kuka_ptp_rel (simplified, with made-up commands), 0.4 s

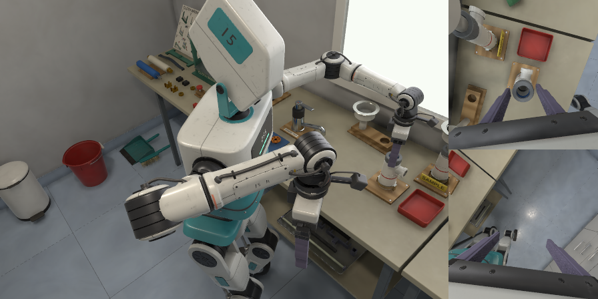R joints -8 132 36 111 137 -94 39, 335 -286 431, 0 0 -100, 0 -100 0, 128. L joints 91 47 -95 79 -88 86 -157, 541 317 169, 0 0 -100, -14 -99 0, 69. Torso joints 378. Base. Camera 400 -758 1133, -34 66 -67, 93 36 -11

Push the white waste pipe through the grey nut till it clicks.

L: PTP_REL {A1 1.45, A2 0.15, A3 0.65, A4 0.05, A5 0.63, A6 1.90, A7 -0.12}
L: GRIP(127.9)
